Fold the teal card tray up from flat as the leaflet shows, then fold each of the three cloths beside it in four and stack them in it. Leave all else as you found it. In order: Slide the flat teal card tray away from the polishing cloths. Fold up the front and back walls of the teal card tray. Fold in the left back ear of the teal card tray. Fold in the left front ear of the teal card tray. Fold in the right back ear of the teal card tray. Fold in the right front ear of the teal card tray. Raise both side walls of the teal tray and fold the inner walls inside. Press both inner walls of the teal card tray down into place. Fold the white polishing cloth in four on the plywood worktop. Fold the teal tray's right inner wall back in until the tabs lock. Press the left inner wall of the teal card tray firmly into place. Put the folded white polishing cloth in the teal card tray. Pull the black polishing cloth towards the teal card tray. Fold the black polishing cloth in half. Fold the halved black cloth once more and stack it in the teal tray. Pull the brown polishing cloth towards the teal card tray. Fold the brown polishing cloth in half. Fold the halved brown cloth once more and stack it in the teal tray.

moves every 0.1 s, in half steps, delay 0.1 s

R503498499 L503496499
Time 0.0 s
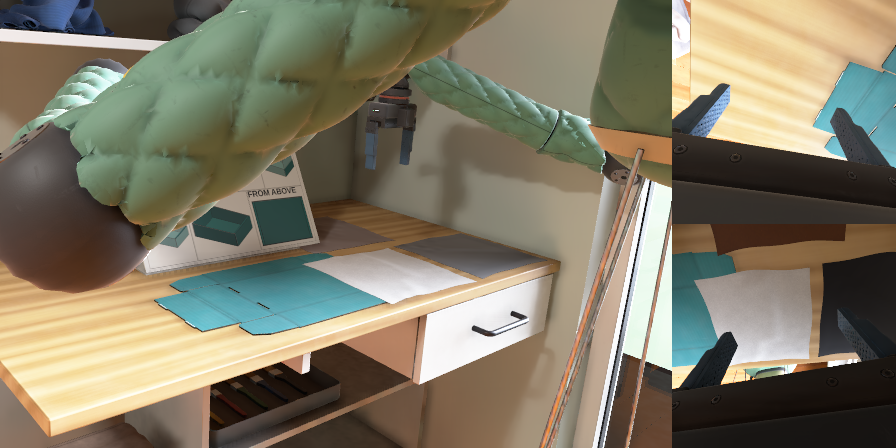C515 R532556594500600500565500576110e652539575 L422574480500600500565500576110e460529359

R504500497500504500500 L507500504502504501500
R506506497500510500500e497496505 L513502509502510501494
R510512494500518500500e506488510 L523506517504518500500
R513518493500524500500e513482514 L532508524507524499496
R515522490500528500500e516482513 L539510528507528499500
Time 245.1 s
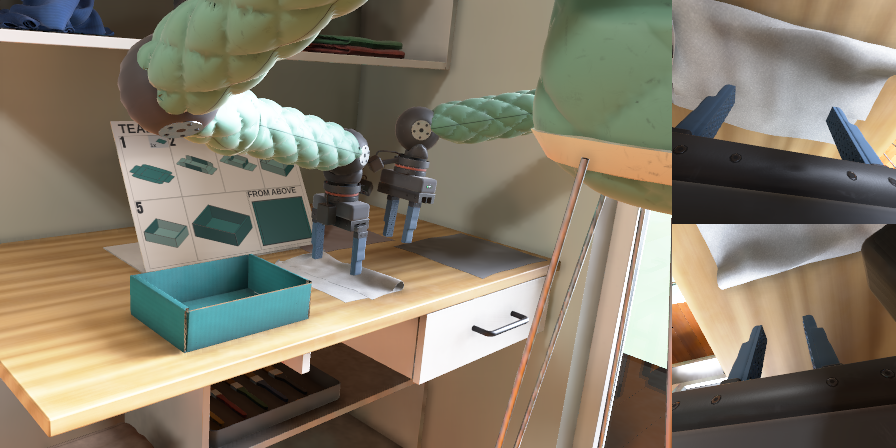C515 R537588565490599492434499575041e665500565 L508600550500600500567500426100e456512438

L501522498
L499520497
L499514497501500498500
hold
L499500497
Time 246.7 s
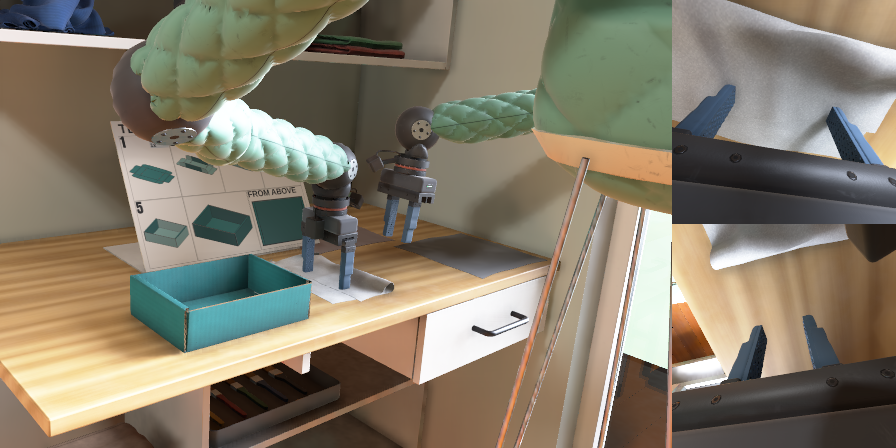C515 R537588565490599492434499575041e665500565 L503606547500600500564500424100e455514435

L486498488
L490498490500502500500
L493498492500502500500
hold
hold
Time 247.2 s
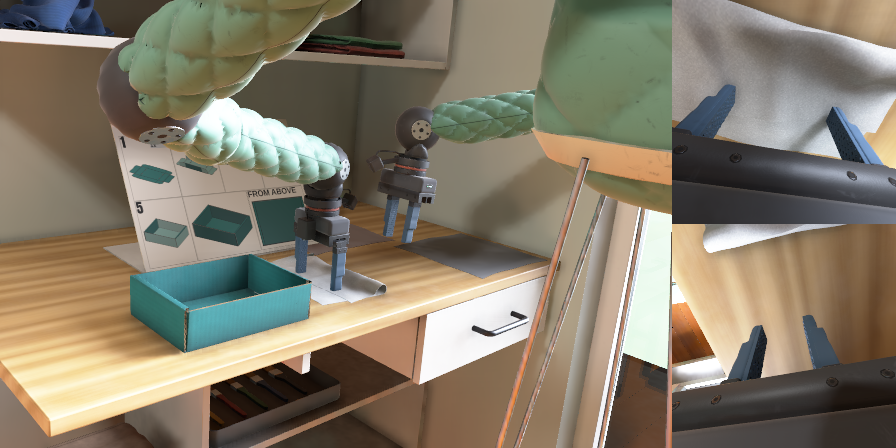C515 R537588565490599492434499575041e665500565 L500606545501600500562500422100e452513433

hold
L501486498
L501474498500500500492
L502464496500492500495
L503462495501484498485
L505466491504474497500
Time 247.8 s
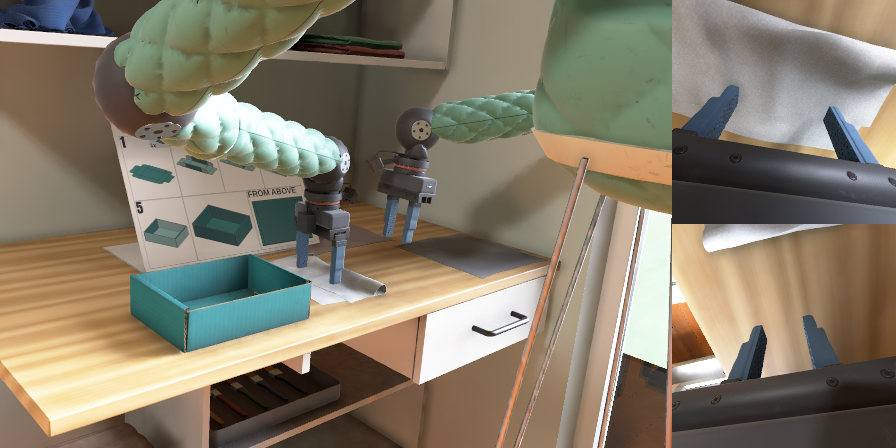C515 R537588565490599492434500575041e665500565 L500602545501600500564500423092e451512432

L508470486504468497483
L512476482504464497500
L515480481504464497491e499510490
L516488479504464497500
L515488481504466497493
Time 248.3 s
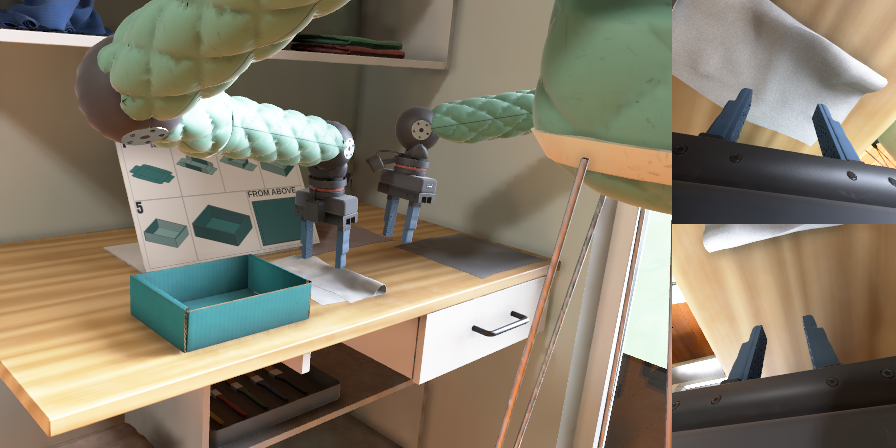C515 R537588565490599492434499575041e665500565 L502595542502600504583500445066e448513427

L517492482504466497500
L514494483505464498496
L514498483504464500500
L513498484504466500497
L513498484504466500500
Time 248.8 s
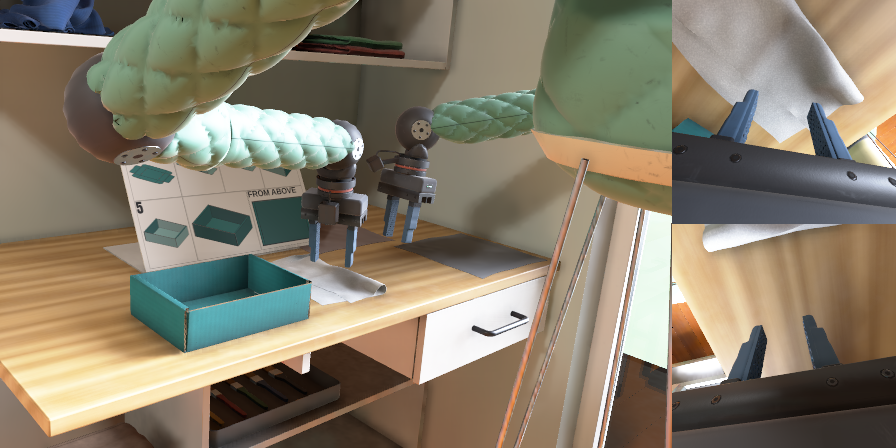C515 R537588565490599492434499575041e665500565 L506594538502600508597500474055e448518422

L513498484504466500496e512518495
L515496485504464502500e513516498
L515498485504464502497e514520496
L513500484504466500500e515524494
L512498486506466501496
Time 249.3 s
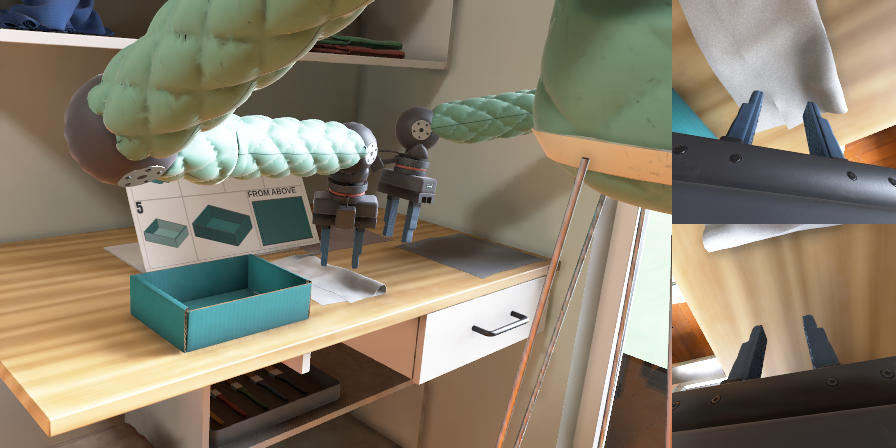C515 R537588565490599492434499575041e665500565 L509594534498599512600502506045e449524418

L512498486506466501500
L514502483504464502497
L511502483504464502500
L515502485504464500496
L513502484504464500500
